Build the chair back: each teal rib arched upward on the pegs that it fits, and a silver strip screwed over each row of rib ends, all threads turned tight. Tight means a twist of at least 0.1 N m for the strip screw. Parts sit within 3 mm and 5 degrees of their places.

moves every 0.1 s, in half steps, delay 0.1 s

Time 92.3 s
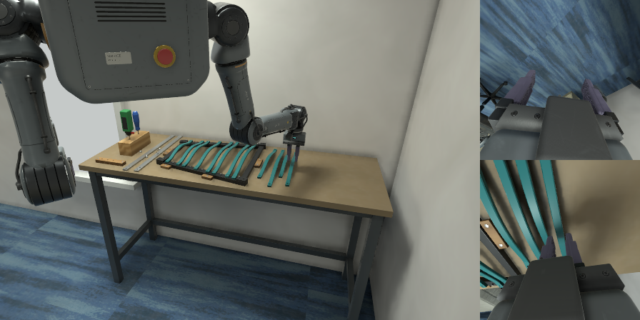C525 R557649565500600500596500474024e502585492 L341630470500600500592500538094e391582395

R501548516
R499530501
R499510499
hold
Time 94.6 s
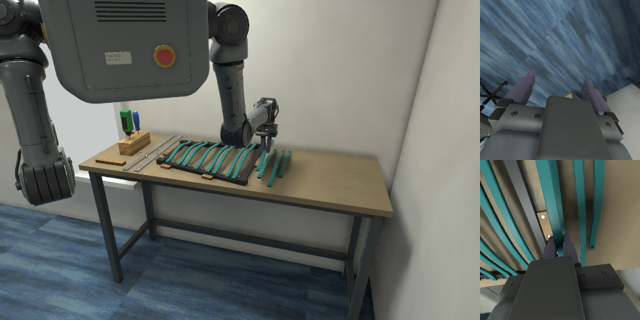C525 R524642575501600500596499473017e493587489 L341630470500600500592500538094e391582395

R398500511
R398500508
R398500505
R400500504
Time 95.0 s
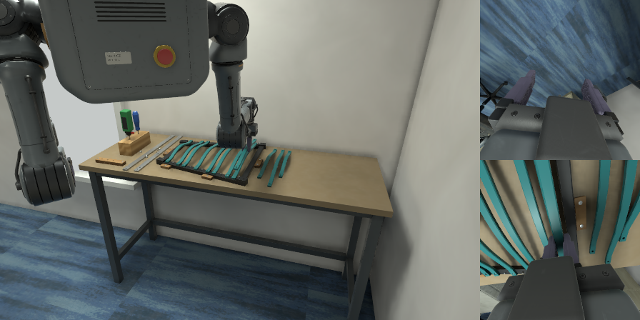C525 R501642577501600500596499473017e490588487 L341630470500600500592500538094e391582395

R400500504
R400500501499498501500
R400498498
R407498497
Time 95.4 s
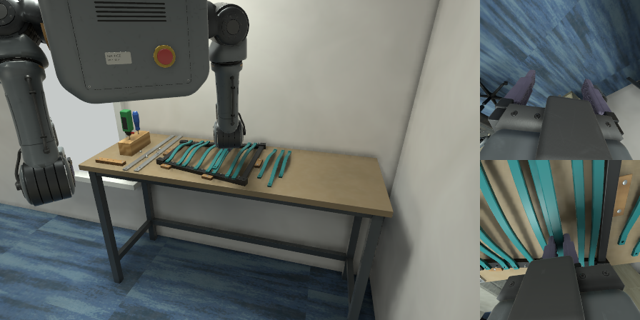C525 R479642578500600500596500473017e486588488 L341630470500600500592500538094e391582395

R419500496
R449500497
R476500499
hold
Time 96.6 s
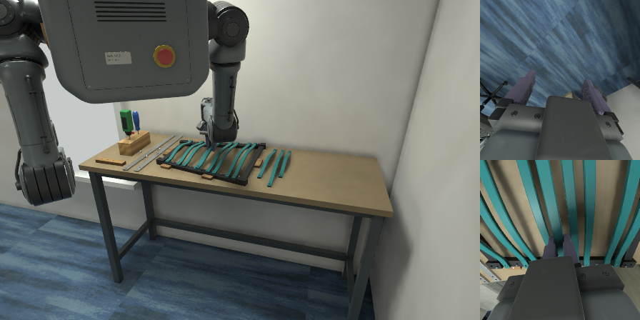C525 R463645585500600499596500474017e481586495 L341630470500600500592500538094e391582395

R511526545
R507526524
R504524507
R501518501
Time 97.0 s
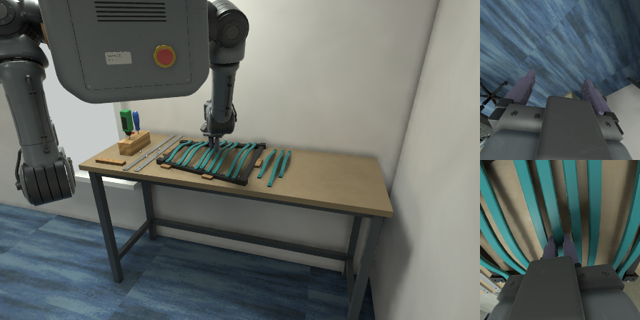C525 R465650593500600500596500474017e479582505 L341630470500600500592500538094e391582395

R501516499500500500500
hold
hold
R503502497
R501490499
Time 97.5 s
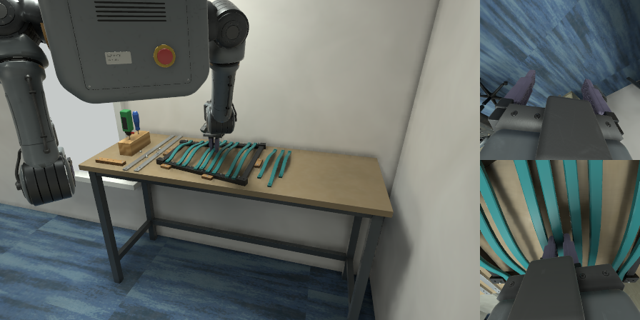C525 R465650594500600500597500474017e479582505 L341631470500600500592500538094e391582395

R501488501
R500494503
R500504503
R500510500
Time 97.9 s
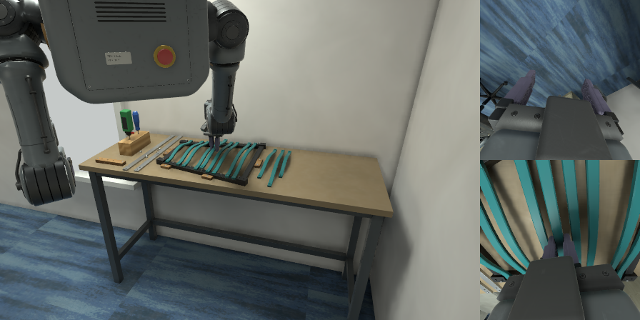C525 R465649594500600500596500474017e480582505 L341630470500600500592500538094e391582395

R500514500
R500516500
R500518497
hold
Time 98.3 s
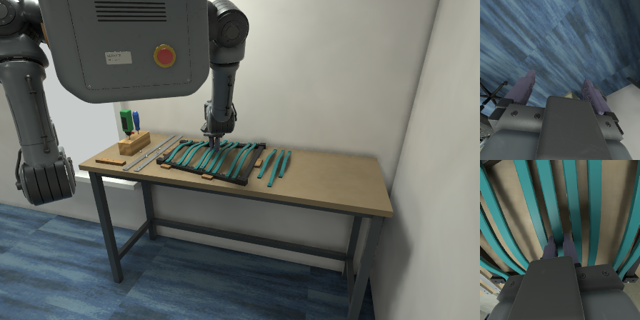C525 R465650594500600500596500474017e479581506 L341630470500600500592500538094e391582395

hold
R500504494
R500492494
R499490493
R499494496
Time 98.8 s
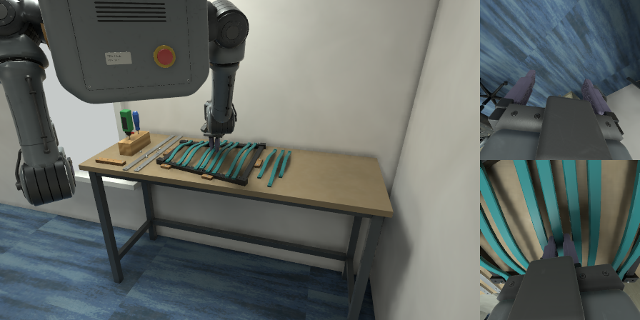C525 R465650594500600500596500474017e479582505 L341630470500600500592500538094e391582395

R499504496
R500510497
R500516500
R500516500
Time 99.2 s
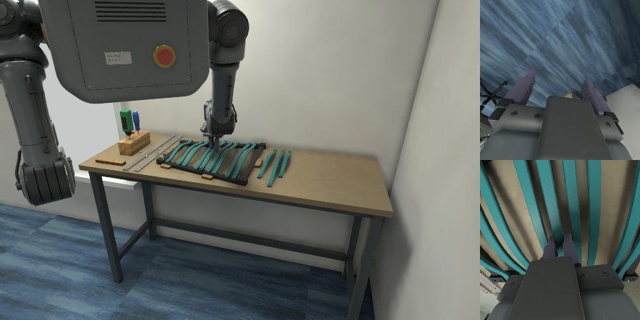C525 R465650593500600500596500474017e479582505 L341630470500600500592500538094e391582395

R499512499
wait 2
R501502499500500500510
R501502499500500500507
hold
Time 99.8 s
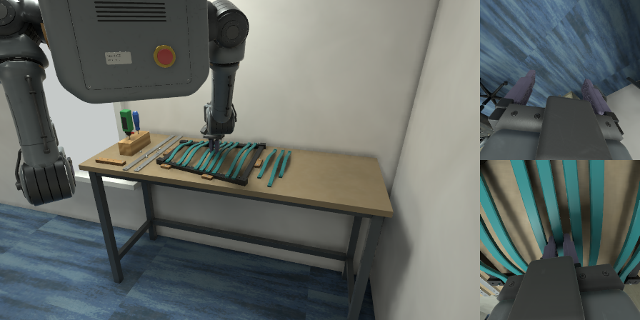C525 R465652593500600500596500474017e479582505 L341630470500600500592500538094e391582395

hold
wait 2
R499500501
hold
hold
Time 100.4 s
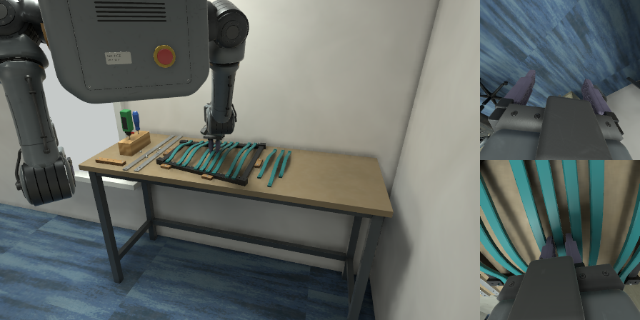C525 R465653593500600500596500474024e479582505 L341630470500600500592500538094e391582395

hold
R503466500
R511436497
R544446490
R576472480
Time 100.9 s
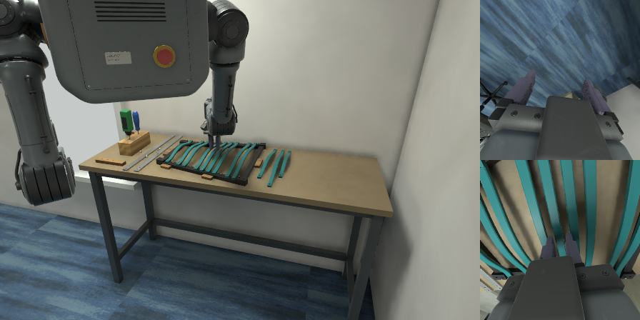C525 R466645593500600500596500474024e480583503 L341630470500600500592500538094e391582395

R595490476
R598498476
R598500476
R598500476
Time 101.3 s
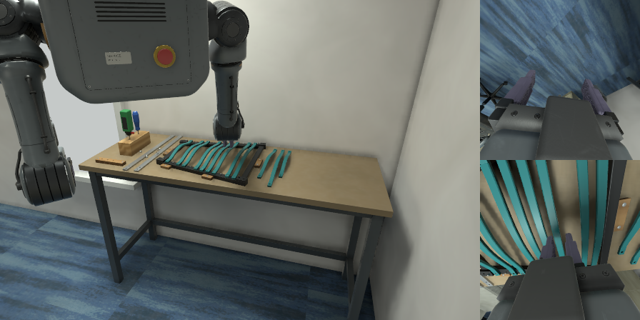C525 R485642588500600500596500474024e486585497 L341630470500600500592500538094e391582395

R598500476500502500500
R598500476
R598500476
R598500476
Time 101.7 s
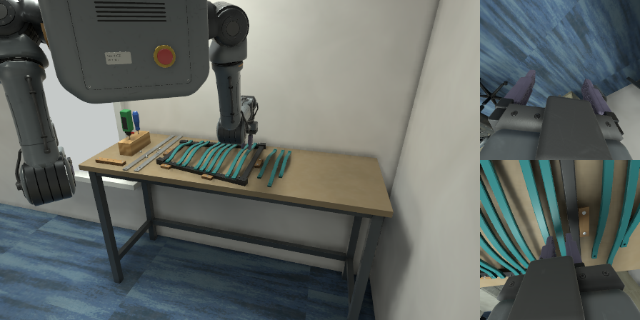C525 R507641582499600500596501473024e490586493 L341630470500600500592500538094e391582395

R596500478
R598502476
R599500478
R596500478
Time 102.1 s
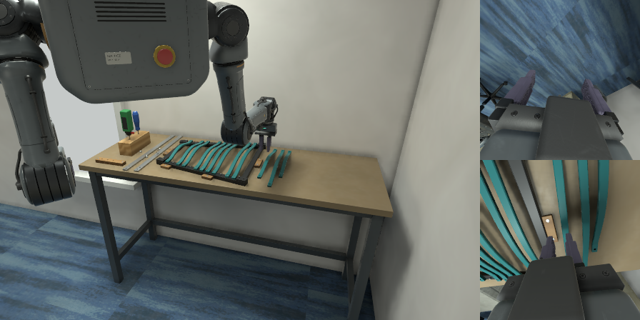C525 R529642577499600500596501473024e495586493 L341630470500600500592500538094e391582395

R585500480
R571500483
R538500490500502500500
R511498497
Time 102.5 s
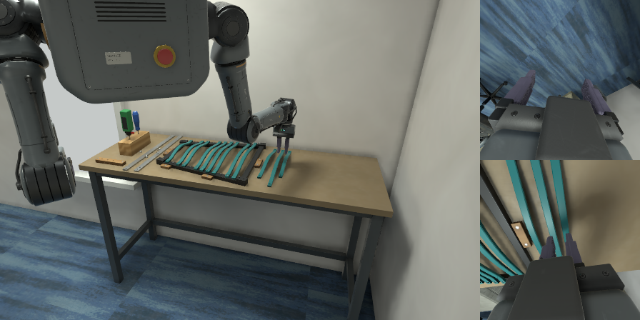C525 R548642572499600500596501473024e501585495 L341630470500600500592500538094e391582395

hold
hold
R496488487500500497500
R494474475
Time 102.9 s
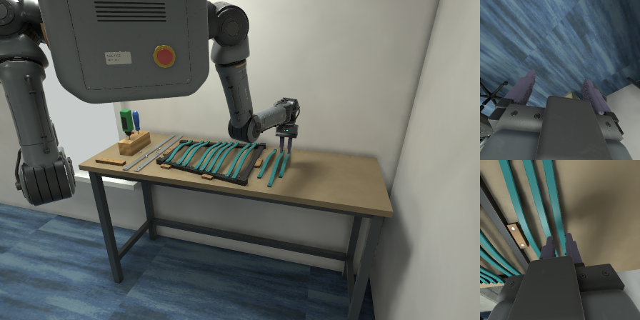C525 R549641572499600500596501472024e501585495 L341630470500600500592500538094e391582395

R492472469
R492472472
R494480480
R499492490
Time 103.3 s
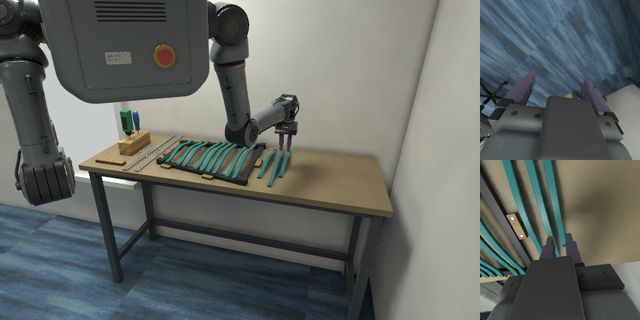C525 R547635566501600501596500472024e498586490 L341630470500600500592500538094e391582395

hold
hold
R506518520
R510538538
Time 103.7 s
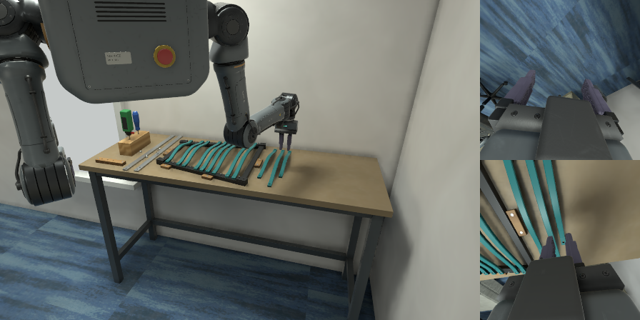C525 R547634564500600500596500472024e498587489 L341630470500600500592500538094e391582395

R514548551
R515554555
R514556551
R511556542
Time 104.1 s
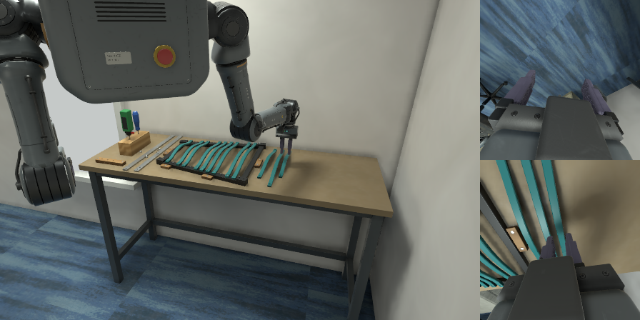C525 R550645575500600500596500472024e503583498 L341630470500600500592500538094e391582395

R507550524
R503542508
R500524500
hold
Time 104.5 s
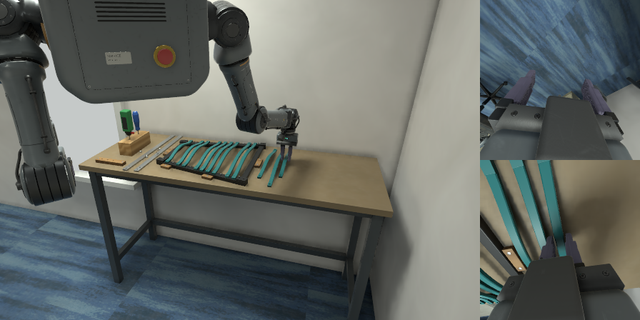C525 R552656581500600500596500472024e507580505 L341630470500600500592500538094e391582395

hold
R500502500500500500477
hold
hold
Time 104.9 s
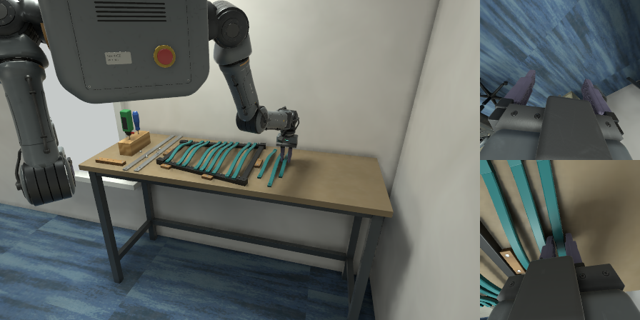C525 R552657581500600500596500472024e507580505 L341630470500600500592500538094e391582395

R500498500
hold
hold
hold
hold
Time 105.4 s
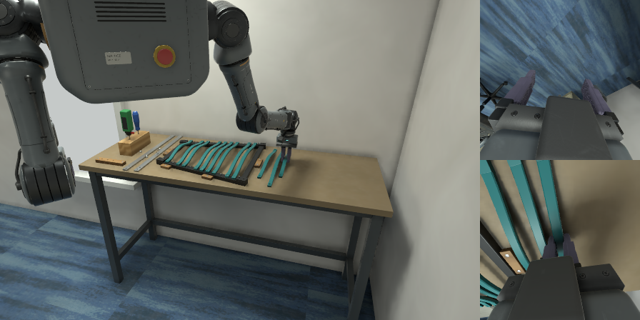C525 R552657581500600500596500472017e507580505 L341630470500600500592500538094e391582395

R500462500
R494428500
R466428500
R432446500
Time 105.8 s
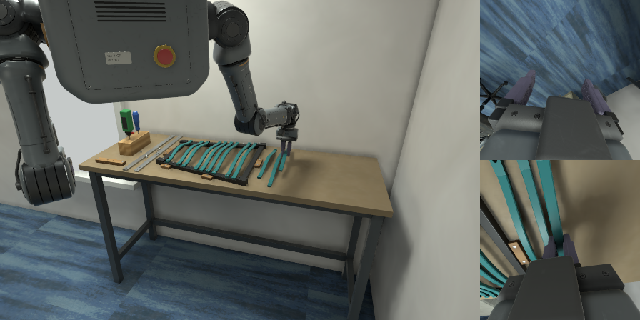C525 R551647580501600500596499472017e506581503 L341630470500600500592500538094e391582395

R405472498
R394492498
R391500498
R393500500
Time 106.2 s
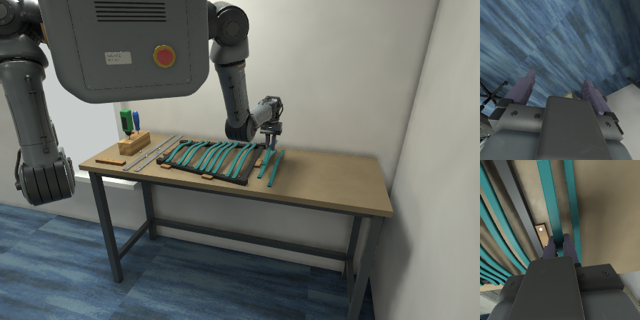C525 R530641580501600500596499472017e498585497 L341630470500600500592500538094e391582395

R393500503
R391500507
R392500511
R392500511500498500500
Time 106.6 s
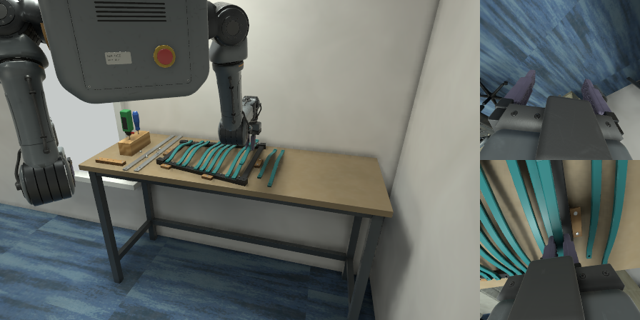C525 R505642581501600500596499472017e491586492 L341630470500600500592500538094e391582395

R394500513
R395500514
R394500515
R392498517
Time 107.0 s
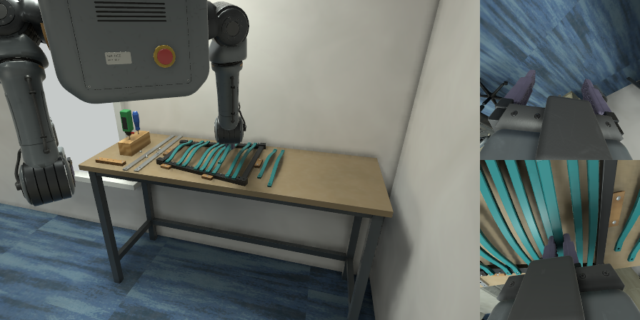C525 R482642584501600500596499473017e487586494 L341630470500600500592500538094e391582395

R394500515
R394500518
R394498518
R395498520
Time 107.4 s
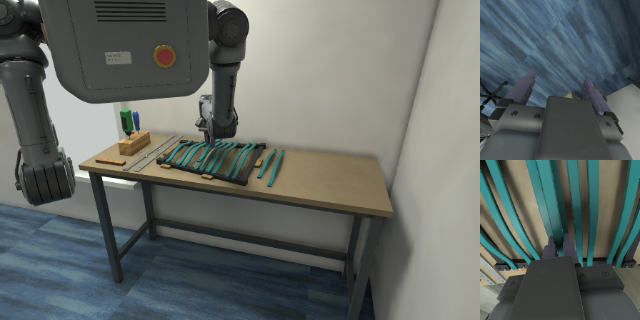C525 R457642588501600500596499473017e481584500 L341630470500600500592500538094e391582395

R395500520500498503500
R395498520
R400498518500500500500
R412498517
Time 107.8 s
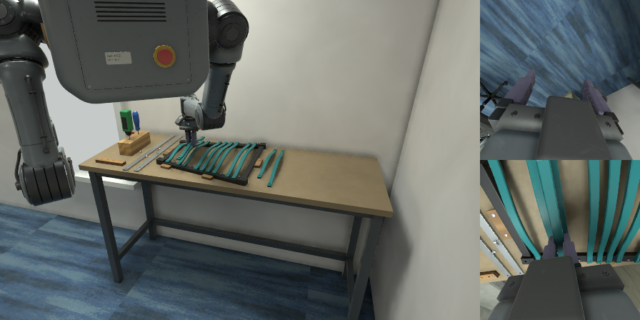C525 R434642593500600500596500473017e470579509 L341630470500600500592500538094e391582395

R446498511
R479500504
R494502500
hold
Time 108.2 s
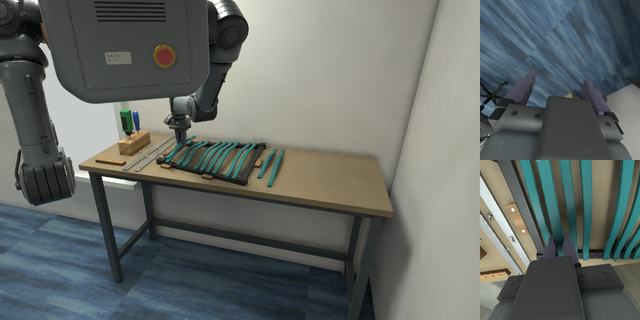C525 R424642595501600500596499473017e462573515 L341630470500600500592500538094e391582395

hold
hold
R510518524
R515536547
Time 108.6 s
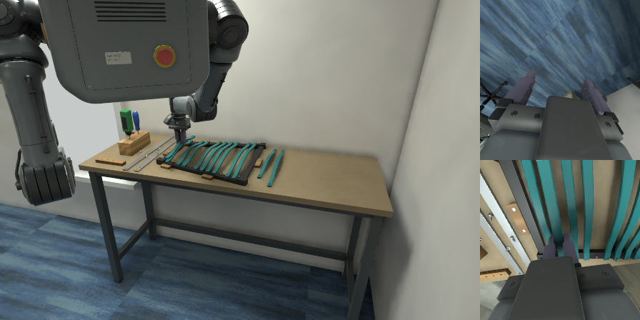C525 R424642596500600500596500473017e462573515 L341630470500600500592500538094e391582395

R513536547
R507532530
R504530510
R501522501
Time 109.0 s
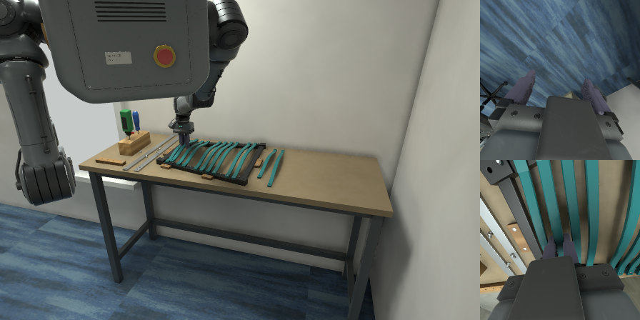C525 R426650604501600500596499473017e459564526 L341630470500600500592500538094e391582395

R500512500
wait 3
R501502499500500500510
R501502499500500500507
hold
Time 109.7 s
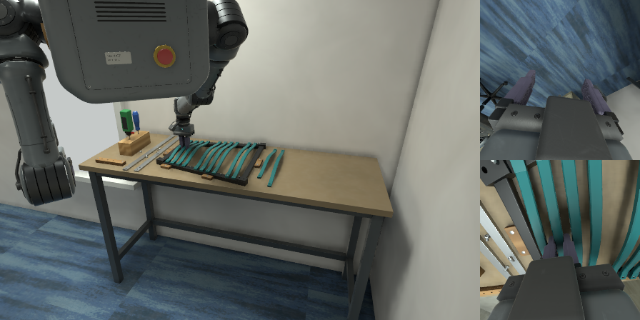C525 R426652604500600500596500473017e459562527 L341630470500600500592500538094e391582395

hold
hold
hold
R499500501
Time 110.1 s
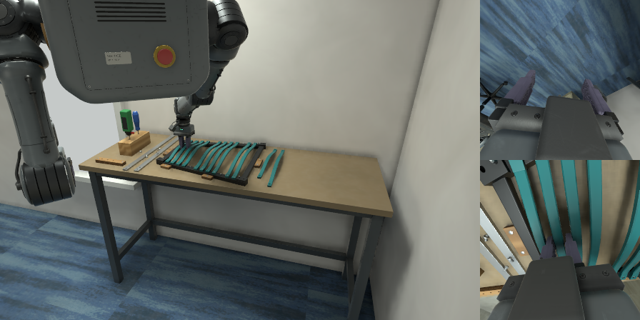C525 R427653604500600500596500473024e459562527 L341630470500600500592500538094e391582395

hold
hold
R503462500
R513432496
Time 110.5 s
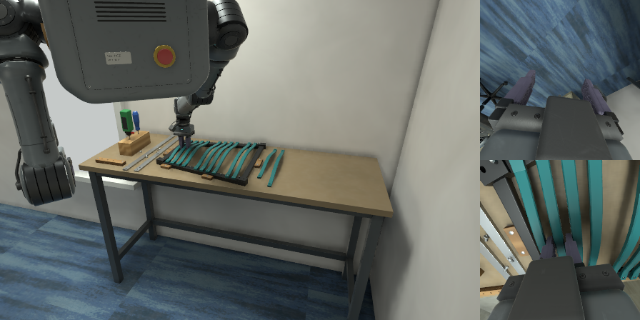C525 R427652604501600500596499473024e459561528 L341630470500600500592500538094e391582395

R548446480
R583474470
R602492466
R605498466500502500500
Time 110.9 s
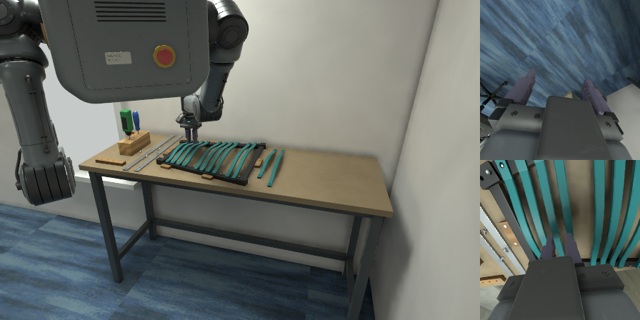C525 R439641599500600500596500473024e467574516 L341630470500600500592500538094e391582395

R603500465
R603502465
R603502465497502500500
R602502466
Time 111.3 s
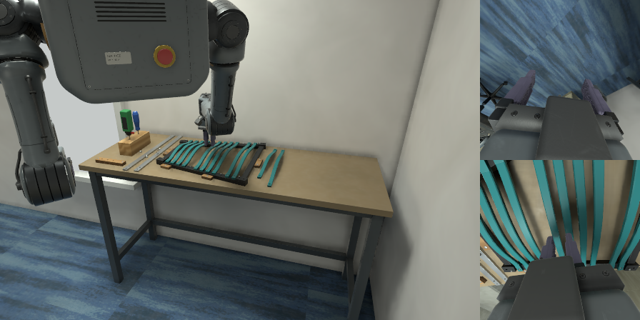C525 R462641591500600500596500472024e479582504 L341630470500600500592500538094e391582395

R602500466500502500500
R602500466
R600502465
R599502466499502499500
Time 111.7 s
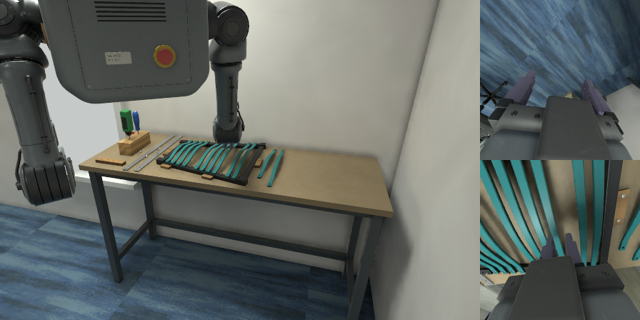C525 R485641584499600500596501471024e486586494 L341630470500600500592500538094e391582395

R602500466
R602500466500502500500
R600500468
R598500468
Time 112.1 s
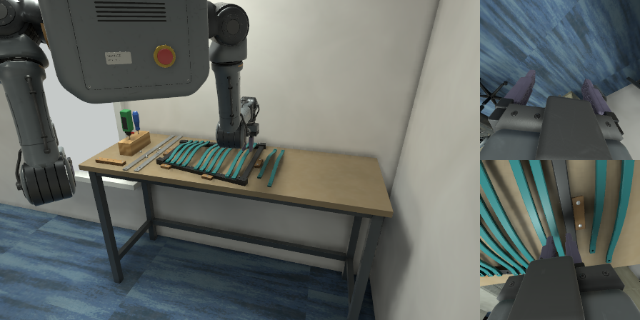C525 R508641576499600500595501470024e490588488 L341630470500600500592500538094e391582395

R591500469
R576500475499502499500
R542500486
R513500496
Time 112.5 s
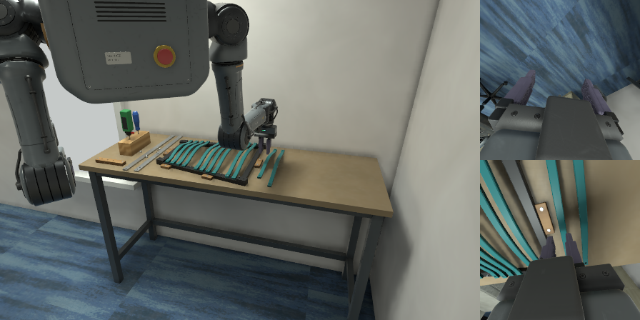C525 R526641570499600500595501469024e492588486 L341630470500600500592500538094e391582395

hold
hold
R508516525
R514532551
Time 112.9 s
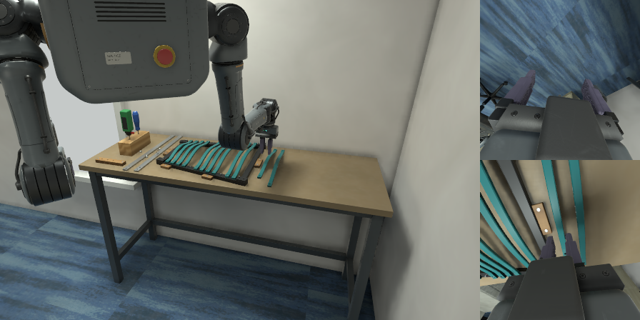C525 R527642570500600500595500469024e493588486 L341630470500600500592500538094e391582395

R517542562
R517548554
R510550533
R503544511
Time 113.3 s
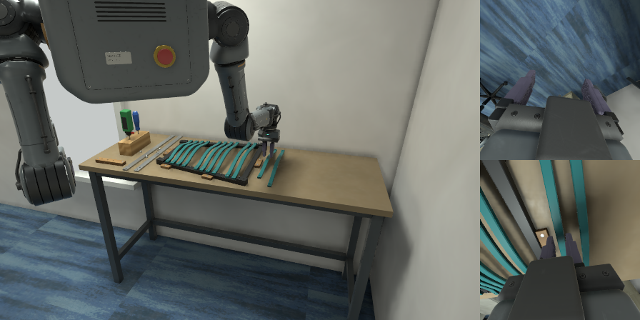C525 R530652582500600499595500469024e497584498 L341630470500600500592500538094e391582395

R500528500
hold
hold
R499498501501500499477
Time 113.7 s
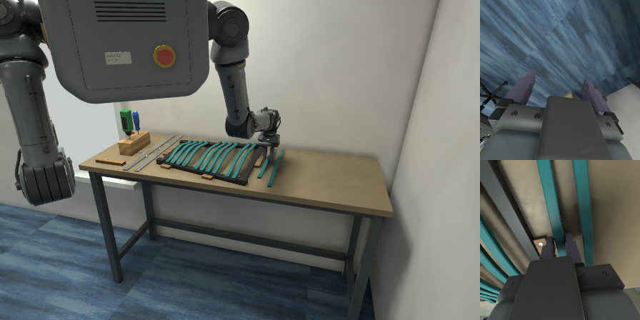C525 R531657582500600499595500469024e498583500 L341630470500600500592500538094e391582395

hold
hold
hold
hold
hold
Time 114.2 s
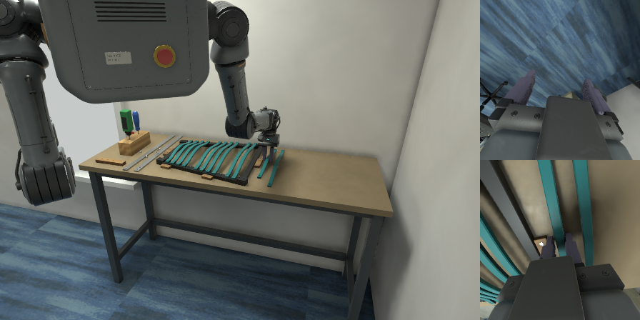C525 R530657582500600500595500469024e497583500 L341630470500600500592500538094e391582395

hold
hold
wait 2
R500468500
R497434500
